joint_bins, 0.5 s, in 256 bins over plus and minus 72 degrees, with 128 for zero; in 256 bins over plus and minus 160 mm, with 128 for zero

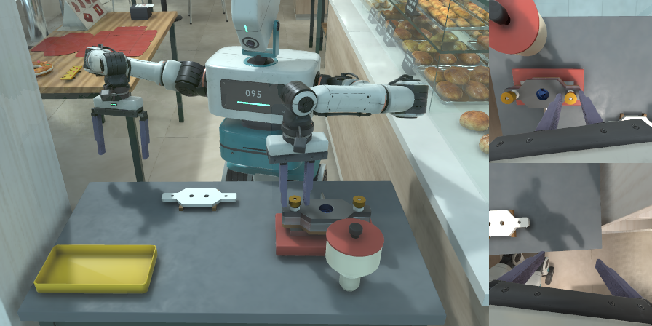R joints 146 80 -121 127 -74 98 -138, 343 -340 94, 14 1 -99, 8 -100 0, 128. L joints 114 39 -95 90 -71 100 -104, 478 201 122, 0 0 -100, 41 -91 0, 42. Torso joints 194. Base. Camera 1384 386 788, -81 -27 -52, -31 95 -3

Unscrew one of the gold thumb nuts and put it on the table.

128 128 128 128 128 128 128 255 126 128 131 128 127 130 74 32 127 128 128 128
